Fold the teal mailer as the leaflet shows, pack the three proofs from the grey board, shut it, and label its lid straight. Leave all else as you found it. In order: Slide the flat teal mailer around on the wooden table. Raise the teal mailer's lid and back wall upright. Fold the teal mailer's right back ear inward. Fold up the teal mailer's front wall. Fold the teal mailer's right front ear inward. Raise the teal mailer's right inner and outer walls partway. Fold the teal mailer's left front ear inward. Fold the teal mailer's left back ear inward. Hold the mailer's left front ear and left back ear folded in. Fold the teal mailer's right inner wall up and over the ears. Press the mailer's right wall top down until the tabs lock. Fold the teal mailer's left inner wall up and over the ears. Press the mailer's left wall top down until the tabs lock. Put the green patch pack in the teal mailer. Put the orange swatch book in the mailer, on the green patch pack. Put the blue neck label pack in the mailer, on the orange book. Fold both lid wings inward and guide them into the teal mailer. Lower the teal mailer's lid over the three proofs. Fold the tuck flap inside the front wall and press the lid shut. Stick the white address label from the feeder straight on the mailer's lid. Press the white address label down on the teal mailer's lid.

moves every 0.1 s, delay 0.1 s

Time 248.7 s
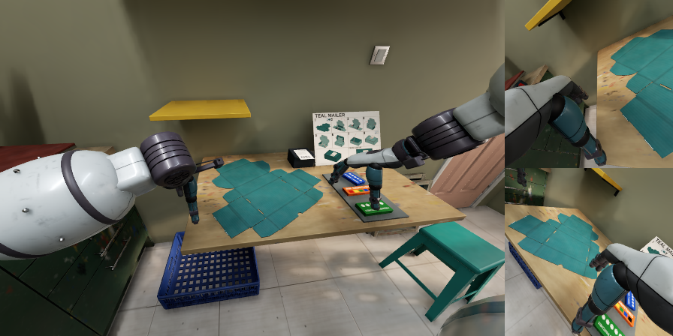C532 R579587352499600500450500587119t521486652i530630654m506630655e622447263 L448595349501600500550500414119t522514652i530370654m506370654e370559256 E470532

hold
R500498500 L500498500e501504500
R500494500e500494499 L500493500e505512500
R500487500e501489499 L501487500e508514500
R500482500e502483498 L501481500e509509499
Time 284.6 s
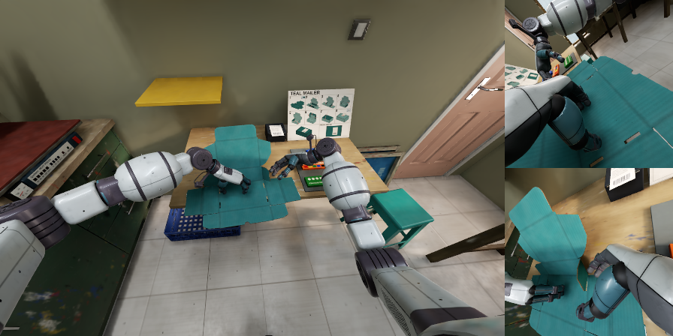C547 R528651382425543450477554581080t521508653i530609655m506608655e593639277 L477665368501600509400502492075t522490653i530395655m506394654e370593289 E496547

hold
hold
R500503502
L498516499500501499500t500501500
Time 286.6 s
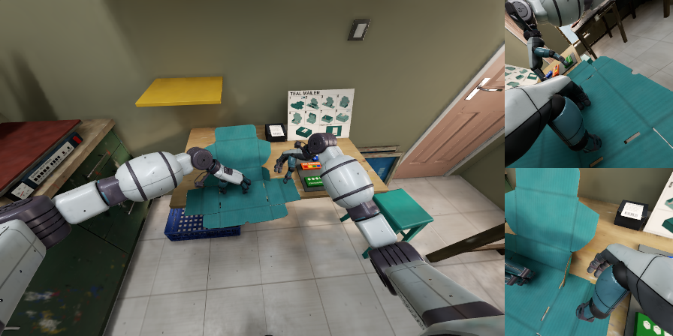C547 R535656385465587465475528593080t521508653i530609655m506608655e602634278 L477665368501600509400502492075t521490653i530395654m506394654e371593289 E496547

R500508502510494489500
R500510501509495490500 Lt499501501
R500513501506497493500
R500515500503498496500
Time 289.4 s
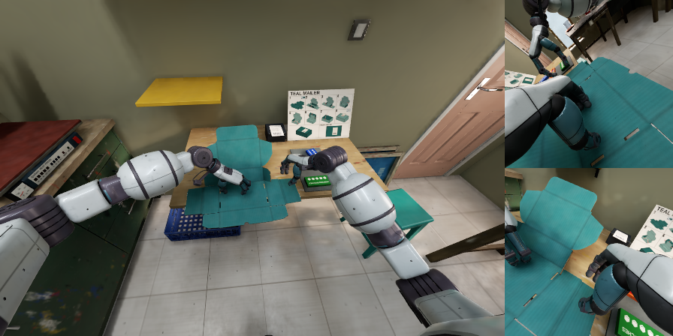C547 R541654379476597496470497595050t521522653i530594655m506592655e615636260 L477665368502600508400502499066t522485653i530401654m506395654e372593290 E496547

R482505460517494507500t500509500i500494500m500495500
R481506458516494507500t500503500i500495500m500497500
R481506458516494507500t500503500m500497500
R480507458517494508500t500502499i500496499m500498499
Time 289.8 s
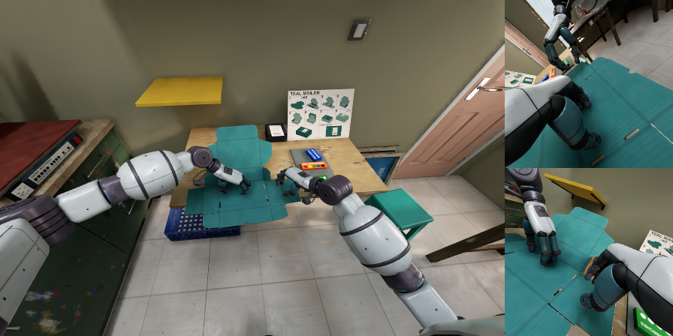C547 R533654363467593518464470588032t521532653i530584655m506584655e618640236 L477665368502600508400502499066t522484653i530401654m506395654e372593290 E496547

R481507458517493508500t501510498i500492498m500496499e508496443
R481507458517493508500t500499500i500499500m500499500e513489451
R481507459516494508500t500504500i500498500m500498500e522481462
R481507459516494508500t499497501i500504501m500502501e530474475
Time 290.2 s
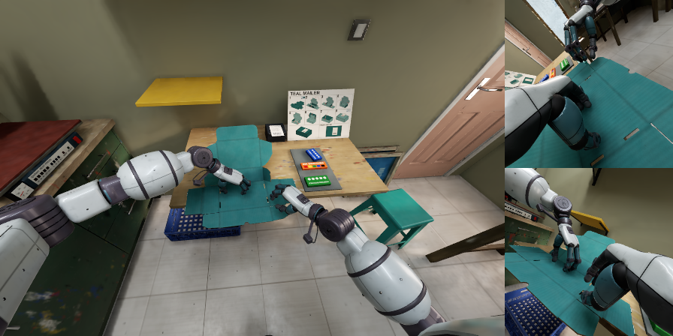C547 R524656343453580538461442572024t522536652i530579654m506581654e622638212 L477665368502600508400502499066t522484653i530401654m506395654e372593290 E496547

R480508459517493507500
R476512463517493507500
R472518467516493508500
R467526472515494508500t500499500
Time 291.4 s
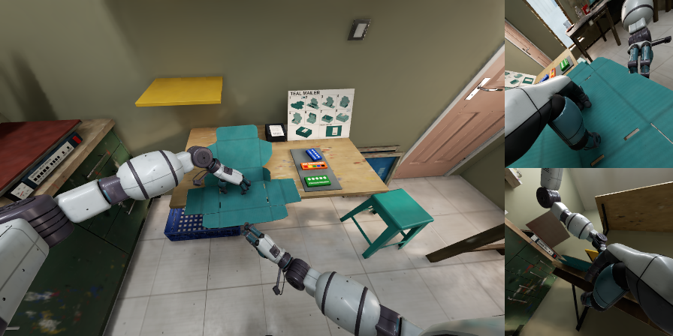C547 R492689323431541559468409526028t521534653i530582655m506582655e621639225 L477665368502600508400502499066t522484653i530401654m506395654e372593290 E496547

R491497509498501498500
R496485501497503497500
R499476496496504496500
R499471495496504496500m500501499
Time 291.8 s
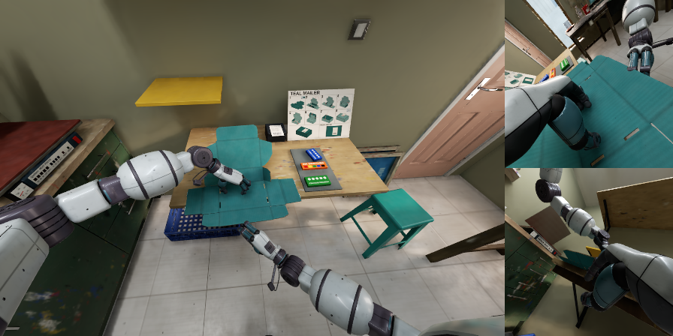C547 R489686325433545560466411530027t521534653i530582655m506581655e617642225 L477665368502600508400502499066t522485653i530401654m506395654e372593290 E496547

R499469499496504496500
R497469503495505495500
R496470506494506494500m500505501
R495471510494506493500m500506502
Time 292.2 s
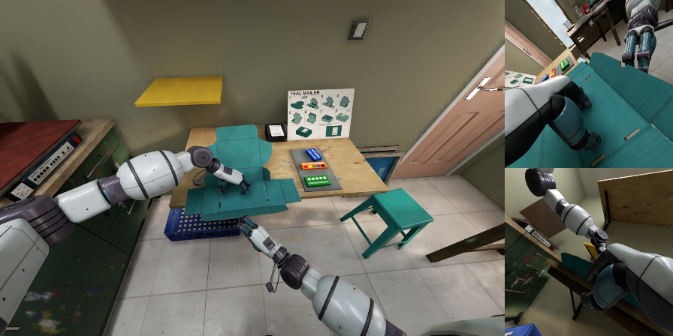C547 R489674324441553560463415538026t521534653i530582655m506578653e616642213 L477665368502600508400502499066t522485653i530401654m506395654e371593290 E496547

R495472515493506493500m500507502
R496476520493506493500
R496480523492507493500m500506502
R495484526491507493500m500506502e421521482
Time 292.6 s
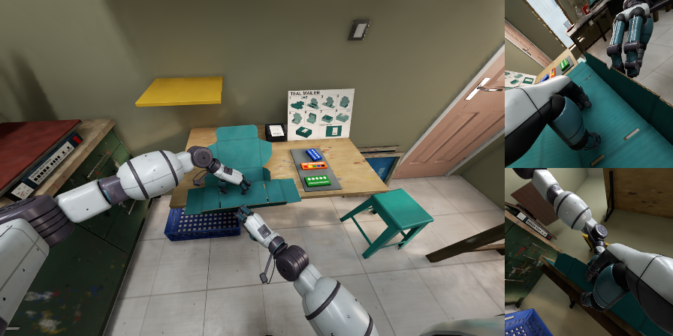C547 R488663330452564559459423549027t521534653i530582655m506581654e598649198 L477665368502600508400502499066t522484653i530401654m506395654e372593290 E496547

R494489529491508493500m500506502e419518493
R493496531490508493500e427514506
R494501530490508494500e440511515
R495503525491507495500e458507517
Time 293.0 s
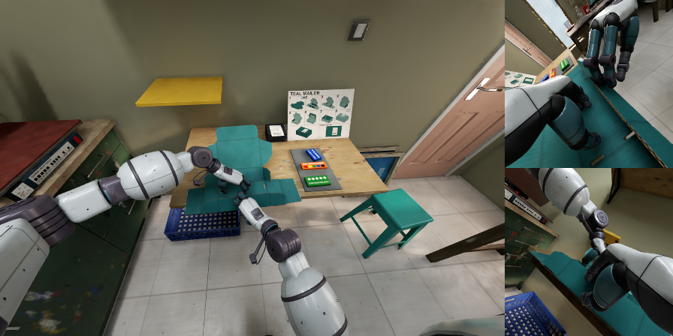C547 R486659342464576554458435564028t521534653i530582655m506583654e567657195 L477665368502600508400502499066t522484653i530401654m506395654e372593290 E496547

R496505519493505496500e473504515
R497504512497503497500e490502511
Rm499505502e503501507
hold
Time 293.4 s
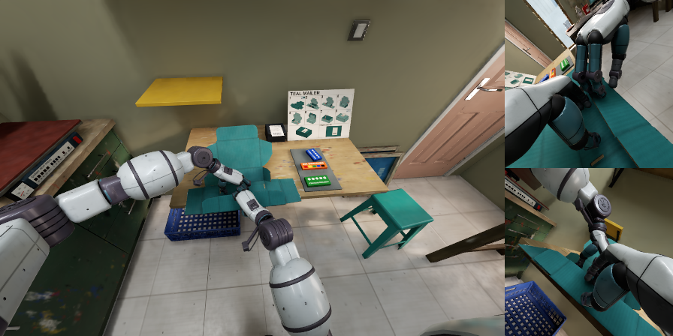C547 R485660347472582550459442571028t521534653i530582655m506582654e555659201 L477665368502600508400502498066t522484653i530401654m506395654e372593290 E496547

hold
R500504504499500500500
hold
hold
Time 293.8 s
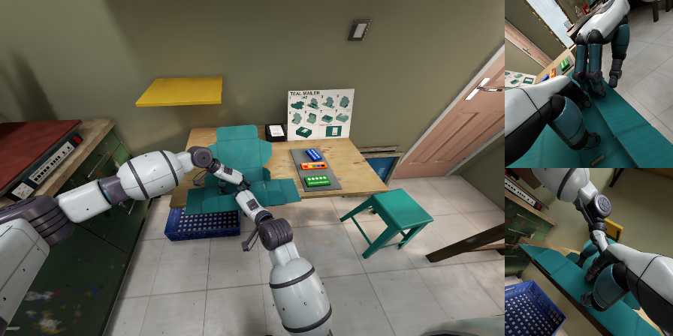C547 R485660347472582550459443571028t521534653i530582655m506582654e556659201 L477665368502600508400502498066t522484653i530401654m506395654e372593290 E496547

Rm499506503
hold
hold
hold
R502503489505496504500
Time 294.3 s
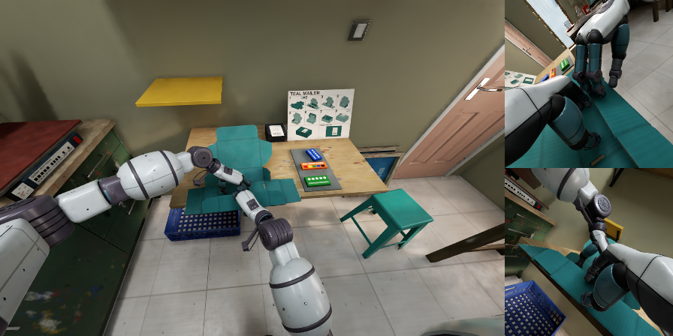C547 R485660347472582550459443571028t521534653i530582655m506582654e556659201 L477665368502600508400502498066t522484653i530401654m506395654e372593290 E496547

R506502475511491507500
R509506467512490509500
R510510467510490509500m499500500
R516512471506493509500m500498499
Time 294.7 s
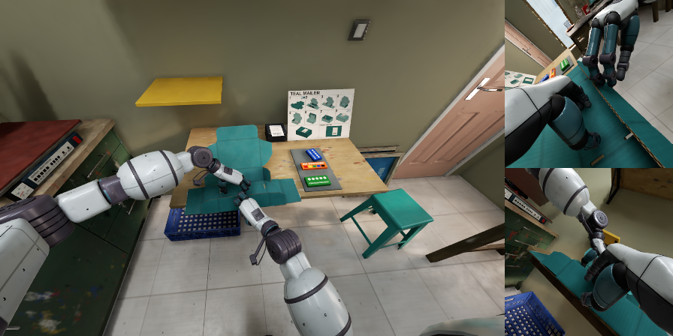C547 R487659338461573557458431560030t521534653i530582655m505587657e577655196 L477665368502600508400502499066t522484653i530401654m506395654e372593290 E496547

R524510478500496509500m500497499
R531505487493499509500m501496498
R536501496488501509500
R538499502485502509500m501498499
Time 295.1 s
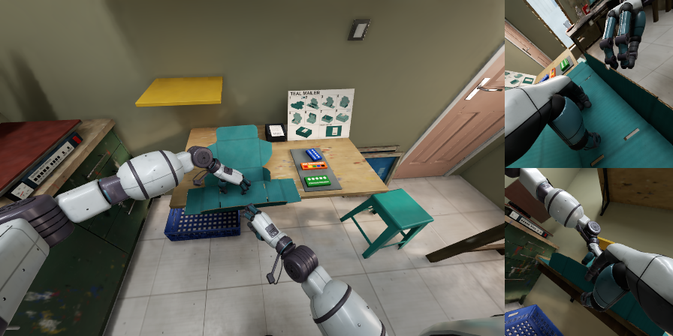C547 R496662327449566555464426557029t521534653i530582655m505585655e602646193 L477665368502600508400502499066t522485653i530401654m506395654e372593290 E496547

R537499505484502509500
R536499507484502509500m500499500
R535499507484503510500
R536499507484503510500
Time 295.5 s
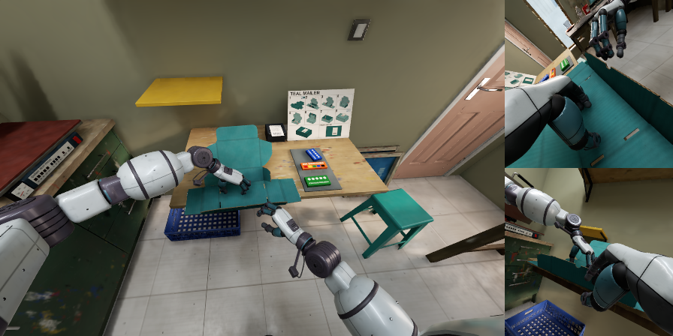C547 R512661328441570541475436573028t521534653i530582655m506583655e616639194 L477665368502600508400502499066t522485653i530401654m506395654e372593290 E496547

R536499507484503509500e526483504
R536499508484503509500e525482505
R535500509484503509500
R534499513484503509500
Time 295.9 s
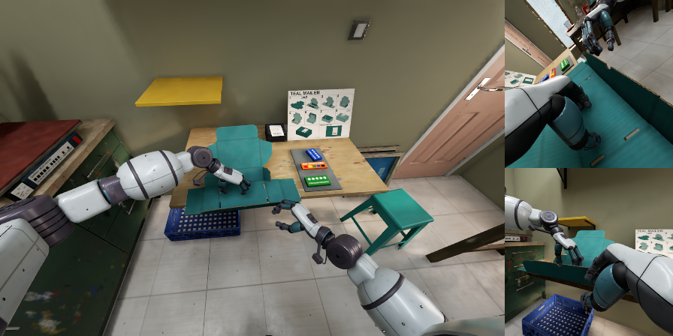C547 R527660329432568527487453587028t521534653i530582655m506582655e628631196 L477665368502600508400502499066t522484653i530401654m506395654e372593290 E496547

R532500517484503509500
R530500524484503509500
R525502531484503509500
R519507539485503509500
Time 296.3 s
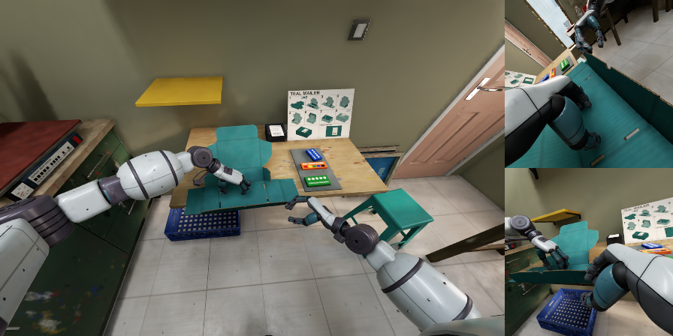C547 R541659335424563514496474596028t521534653i530582655m506582655e640622204 L477665368502600508400502499066t522484653i530401654m506395654e372593290 E496547

R512511542486502508500
R506508529491501504500
hold
hold
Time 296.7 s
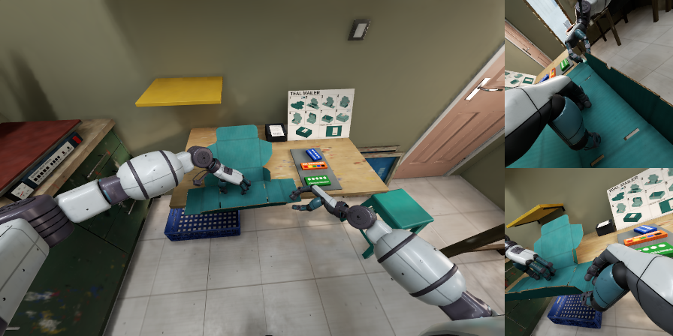C547 R546661349417556504500493600028t521534653i530582655m506582655e640623218 L477665368502600508400502499066t522485653i530401654m506395654e372593290 E496547

hold
hold
hold
R486503500501500500500
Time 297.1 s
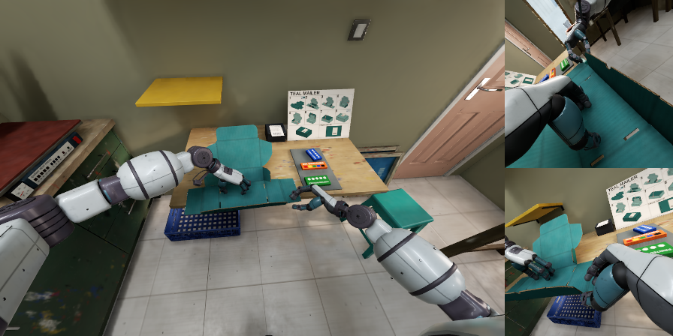C547 R546661349417556504500493600028t521534653i530582655m506582655e640623219 L477665368502600508400502499066t522485653i530401654m506395654e372593290 E496547

R474503498502500500500
R472501503501502500500
R478498511499503500500
R484496520498506501500
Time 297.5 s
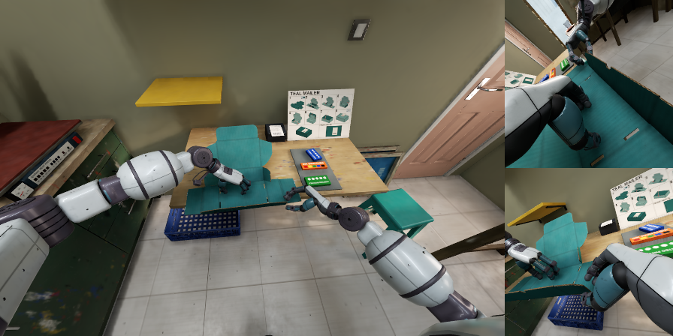C547 R538662349418556506501491600028t521534653i530582655m506582655e635628218 L477665368502600508400502499066t522485653i530401654m506395654e372593290 E496547

R488495527499509501500
R486496527499511501500
R481497524500511500500
R475499519501508500500
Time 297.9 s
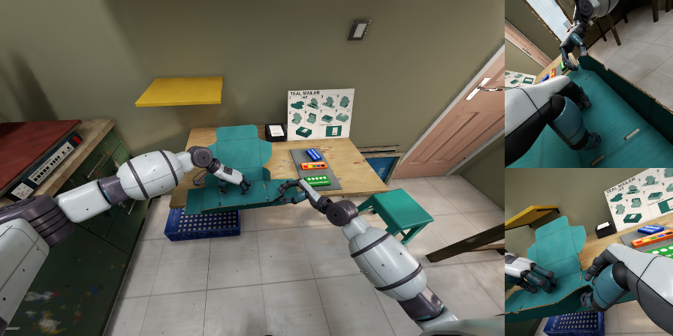C547 R532659359418555515513493599029t521533653i530582655m506582655e621639221 L477665368502600508400502499066t522485653i530401654m506395654e371593290 E496547

R471500513
R469501506502497500500t501502500
R470502499502492499500t502502500
R474502494502490499500
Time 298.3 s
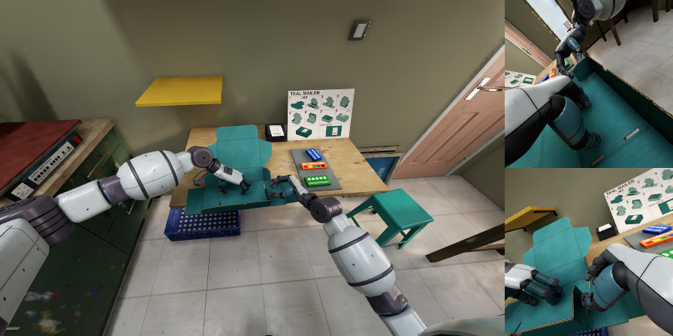C547 R521658364418555519517491598028t521534653i530582655m506582655e606648223 L477665368502600508400502499066t522484653i530401654m506395654e372593290 E496547

R479503492502490499500
R487503495502493500500t501499500
R496502498
R507501502500503501500
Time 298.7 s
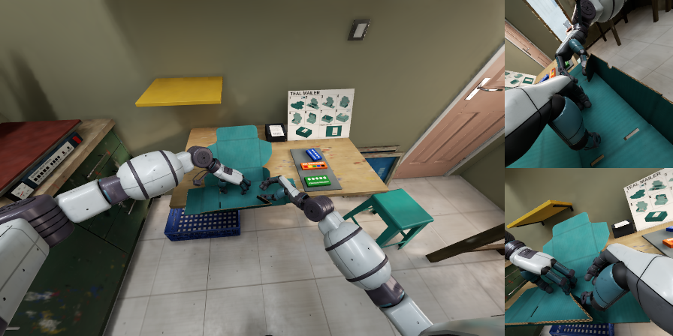C547 R511658360417555511504487599026t522535653i530582655m506582654e611645229 L477665368502600508400502499066t522484653i530401654m506395654e372593290 E496547

R517499506500508501500t499498501
R527498506500510502500
R536498503500511502500
R539502495500505500500
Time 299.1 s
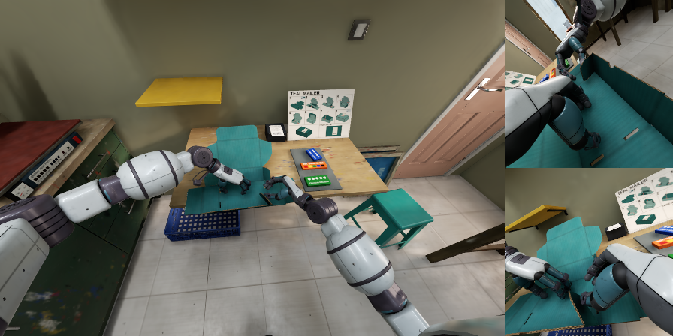C547 R518657362418554518513487598028t522534654i530582655m506582654e609647223 L477665368502600508400502499066t522484653i530401654m506395654e372593290 E496547

R535505490500498499500
R523504494t500500499
hold
R500502501
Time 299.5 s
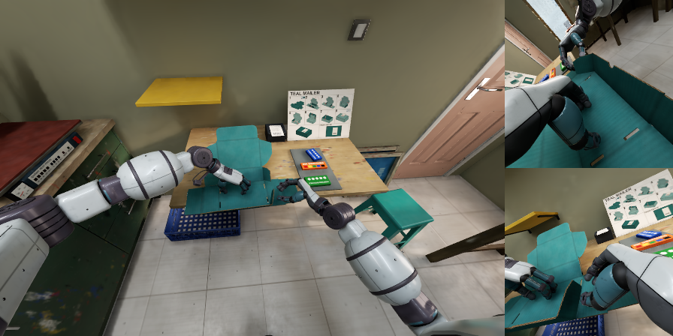C547 R532658359418554520516487598028t522533654i530582655m506582654e620640218 L477665368502600508400502499066t522485653i530401654m506395654e371593290 E496547

hold
hold
hold
R518499503502499500500t500496500i500504500m500504500
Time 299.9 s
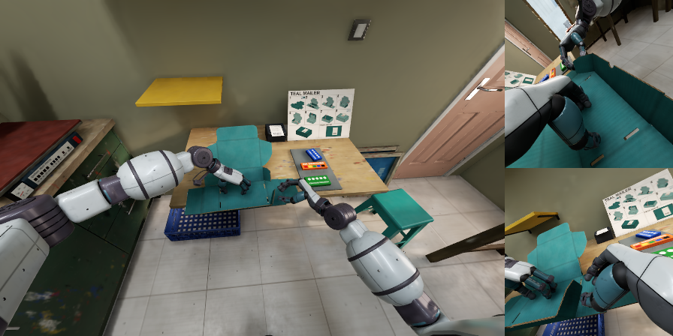C547 R532658358418554520516487598028t522533653i530582655m506582654e621639218 L477665368502600508400502499066t522484653i530401654m506395654e372593290 E496547

R533496503505497499500t500493500i500508500m500508500e544466505
R531496500507496499500t500493500i500508500m500508500
R518499497508496499500t500495500e541462510
R511502495508496499500e537463512
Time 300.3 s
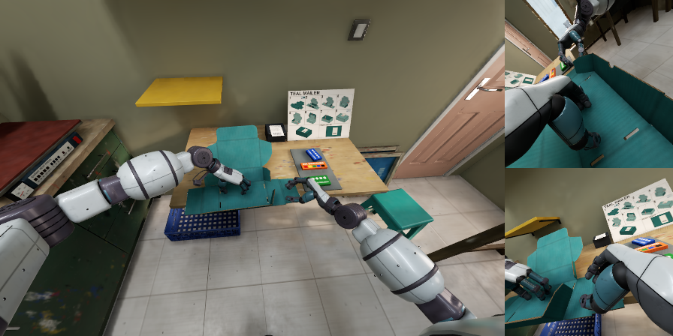C547 R542656358418553521512480597041t522528653i530589655m506589655e634629220 L477665368502600508400502499066t522485653i530401654m506395654e372593290 E496547

R510503497508496498500e523475506
R509503498507497498500e501498493
R506503498507497499500e481521480
R505503496507496499500e471530476
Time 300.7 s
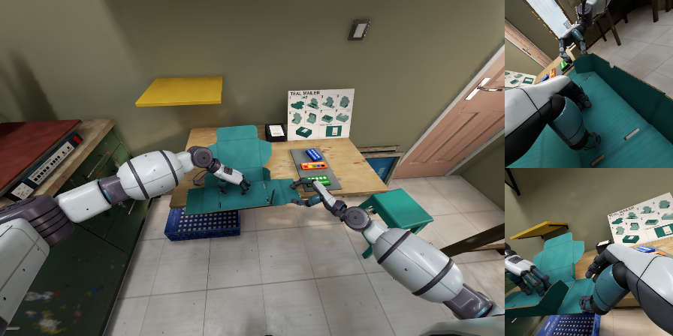C547 R546657356418553523507469595045t521525653i530591655m506591655e644619221 L477665368502600508400502499066t522484653i530401654m506395654e372593290 E496547

R506503497508496499500e469529477
R508503497512495498500
R510505496515493497500
R511505496517492497500
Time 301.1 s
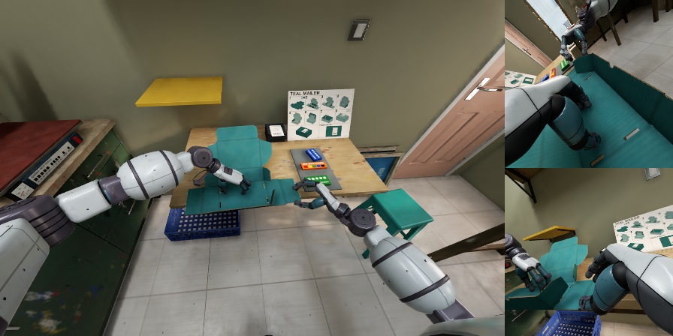C547 R550657354418551525500455589045t521525653i530591655m506591655e629632211 L477665368502600508400502499066t522485653i530401654m506395654e372593290 E496547

R511505497517492497500
R511506497517492497500
R511505497517492497500
R511505497517492497500
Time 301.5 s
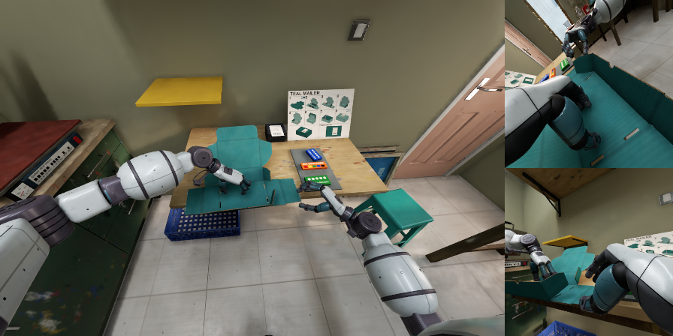C547 R555658352417548529488434574045t521525653i530591655m506591655e612644208 L477665368502600508400502499066t522485653i530401654m506395654e372593290 E496547

R511505498516491497500e491507514
R511508497516491496500e495505516
R512511496517491496500e495504516
R513519494517491496500e495503517
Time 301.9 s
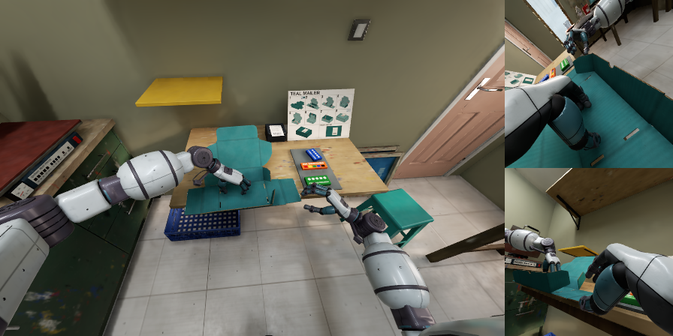C547 R560660349416543531477418553045t521525653i530591655m506591655e605648212 L477665368502600508400502499066t522485653i530401654m506395654e372593290 E496547

R515526494516492497500e496502520
R512535495516492497500e496503525
R507541499515492496500
R497544505511493496500
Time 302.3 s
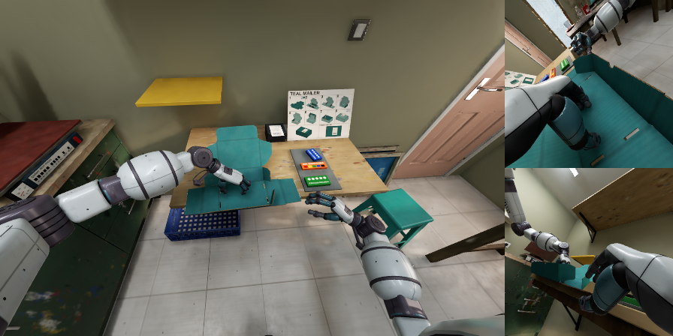C547 R565670346414538533470408526045t521525653i530591655m506591655e602650220 L477665368502600508400502499066t522485653i530401654m506395654e372593290 E496547

R487542511507495497500
R480535513503497498500
R479523512500498498500
R486505509498499496500
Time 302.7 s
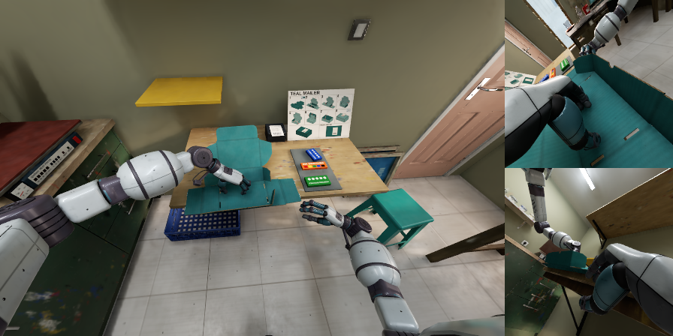C547 R561686348412536533466407512045t521525653i530591655m506591655e596652233 L477665368502600508400502499066t522485653i530401654m506395654e372593290 E496547

R494489506498498495500
R501477505497496493500e520493495
R504469506497494491500e528488499
R504466509497491490500
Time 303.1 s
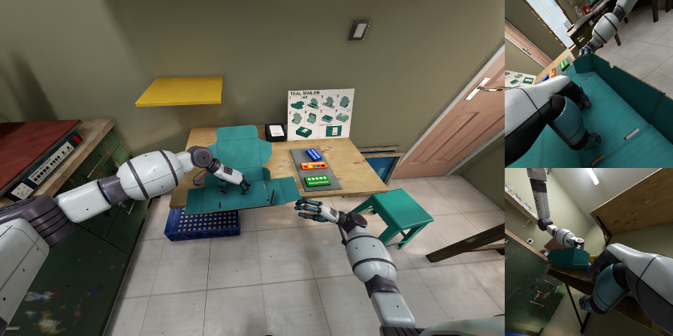C547 R558683351414542529460409513045t521525653i530591655m506591655e598651234 L477665368502600508400502499066t522484653i530401654m506395654e372593290 E496547

R500467512497489490500
R496469516497489491500
R492471519498489491500
R488472521499489491500m500501500
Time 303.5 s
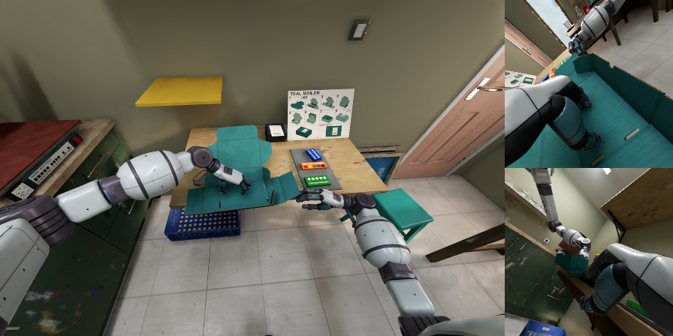C547 R558669354418556515445417509045t521525653i530591655m506590654e609645240 L477665368502600508400502499066t522485653i530401654m506395654e372593290 E496547

R485474522499489492500
R483476523499490492500
R482478523499491492500m500502500
R480480524500492492500
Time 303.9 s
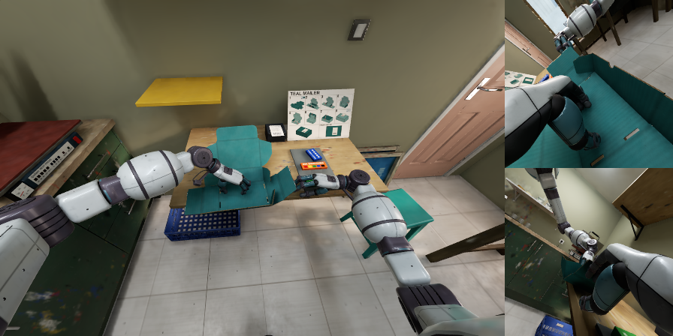C547 R552658362425566501434425500045t521525653i530591655m506590654e613638256 L477665368502600508400502499066t522485653i530401654m506395654e372593290 E496547

R478481524500492492500
R476483523501493491500
R474484521501495491500e495486531
R472486517502498491500
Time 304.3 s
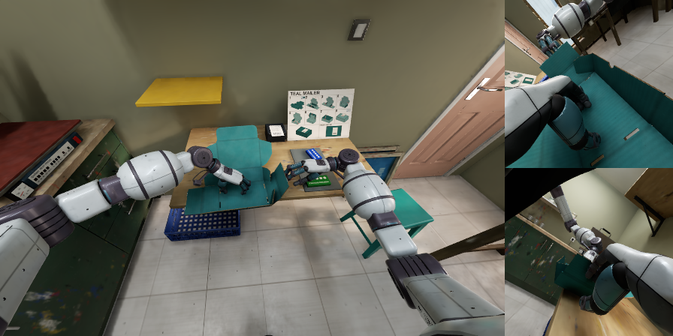C547 R544649371434575493426434491045t521525653i530591655m506591654e610632273 L477665368502600508400502499066t522485653i530401654m506395654e372593290 E496547

R471487513504501491500
R468490506506503490500
R466492501508504490500m500501501
R467494497510505489500
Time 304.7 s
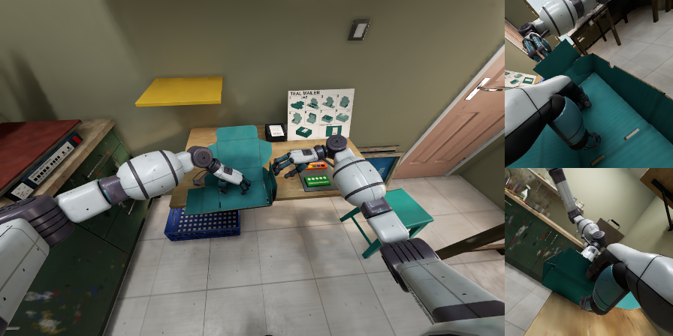C547 R531644376445584497417446488045t521525653i530591655m506591654e609629279 L477665368502600508400502499066t522485653i530401654m506395654e372593290 E496547

R470497496510505489500
R475500496509504491500
R480502497507502493500m500501500
R485504499504501496500
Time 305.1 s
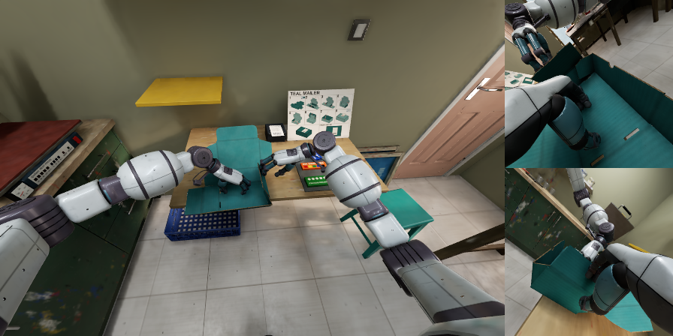C547 R520642375458590511409460487045t521525653i530591655m506591655e609630278 L477665368502600508400502499066t522485653i530401654m506395654e372593290 E496547

R489504501
R494504501i500504500m500499499
R497503502i500505501
hold
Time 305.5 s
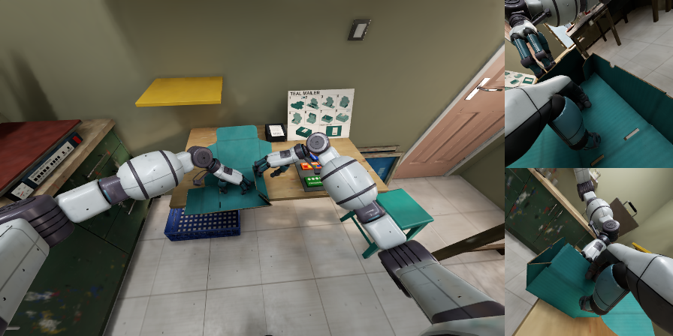C547 R515643374463592517407465487044t521525653i530587654m506591655e608631278 L477665368502600508400502499066t522485653i530401654m506395654e372593290 E496547

Ri500506501
hold
hold
R515501505495498505500i500505501
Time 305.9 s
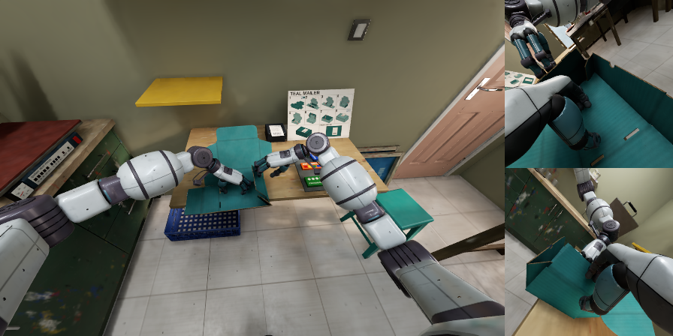C547 R515643374463591517407465487044t521525653i530589654m506591654e608631278 L477665368502600508400502499066t522485653i530401654m506395654e372593290 E496547

R530501508490496511500i500505501
R539504509488496513500
R538508507489496512500
R537511503491496511500i500498499
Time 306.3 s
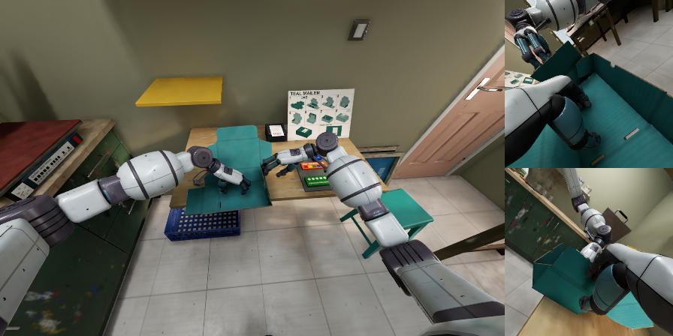C547 R524642375452587505413453487047t521525653i530594655m506591654e609630278 L477665368502600508400502499066t522484653i530401654m506395654e372593290 E496547

R536514498493496511500i500497499
R534517492494498510500m500500501
R532519488495501510500
R530521484497505510500i500499500 L499512500
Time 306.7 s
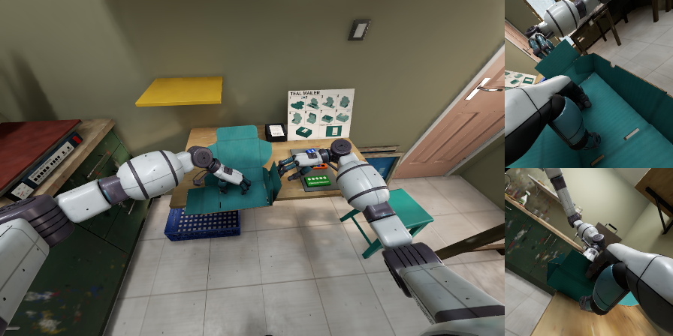C547 R539647373438578494423438489046t521525653i530592654m506591654e610631276 L477665368502600508400502499066t522484653i530401654m506395654e372593290 E496547

R526521482498507509500 L499507500
R519517484499507506500 L499500500
R512511489500505504500 L499492500t499504500
R506506494 L500491500t500501500i500499500m500501500
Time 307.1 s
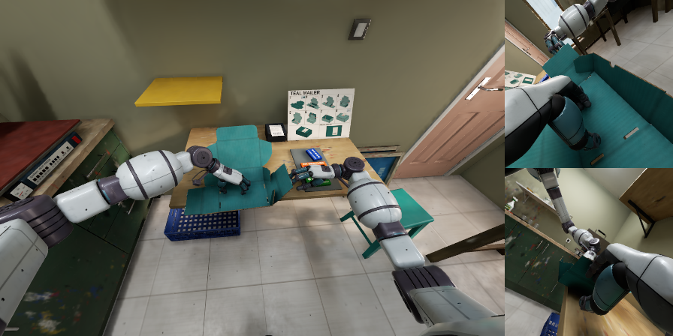C547 R550654365428569498431428497045t521525653i530591654m506591655e613636262 L477665367502600508400502499070t522487653i530397655m506395654e371593289 E496547

Lt500502500i500499500m500499500
R500503499499500500500
hold
hold
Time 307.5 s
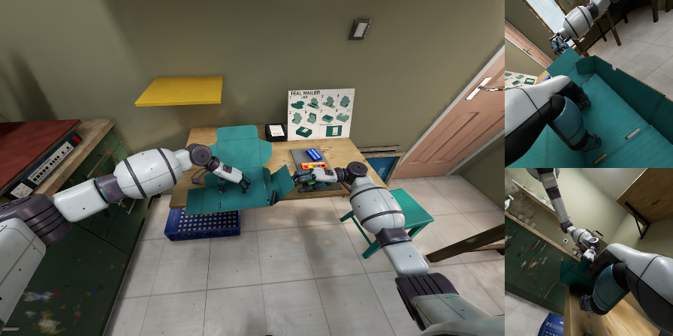C547 R551655364427568499432427499045t521525653i530591654m506591655e614637259 L477662367502600509400502499074t521489653i530395655m506395654e371592289 E496547

hold
R500501499 L500502499
R499501497e504499498 L500503499
hold
hold
